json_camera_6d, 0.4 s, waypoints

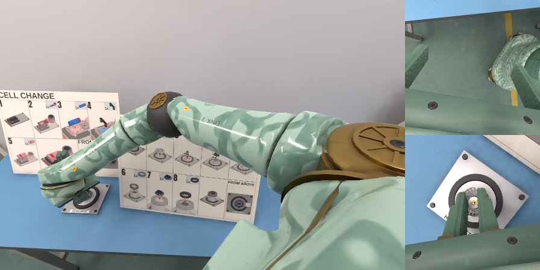R -385 182 592, -34 40 85, 71 -49 51, 14. L -367 249 264, 11 36 93, 93 28 -22, 110. Base. Head -48 44. Camera 584, 0 -72 -69
{"right": {"position": [-0.385, 0.182, 0.592], "rotation": [-0.620, -0.776, 0.119, 0.707, -0.486, 0.514], "gripper": 0.014}, "left": {"position": [-0.367, 0.249, 0.264], "rotation": [0.341, -0.890, 0.302, 0.933, 0.282, -0.222], "gripper": 0.110}, "base": [0.000, 0.000, 0.000], "head": [-0.837, 0.768]}

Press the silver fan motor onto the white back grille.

{"right": {"position": [-0.384, 0.193, 0.602], "rotation": [-0.620, -0.775, 0.120, 0.707, -0.486, 0.514], "gripper": 0.000}, "left": {"position": [-0.368, 0.249, 0.265], "rotation": [0.341, -0.890, 0.302, 0.933, 0.282, -0.222], "gripper": 0.110}, "base": [0.000, 0.000, 0.000], "head": [-0.834, 0.768]}
